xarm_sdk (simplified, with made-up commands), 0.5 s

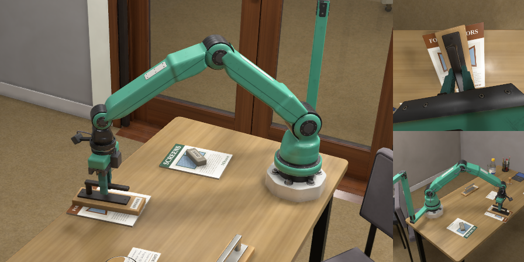R 520 201 60, -1 0 -100, -9 -100 1, 17. Camera 79 1656 1070, 12 -87 -48, -99 -15 3
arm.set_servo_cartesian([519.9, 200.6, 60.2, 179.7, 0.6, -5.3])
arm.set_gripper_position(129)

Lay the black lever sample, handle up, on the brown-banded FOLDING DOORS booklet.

arm.set_gripper_position(337)
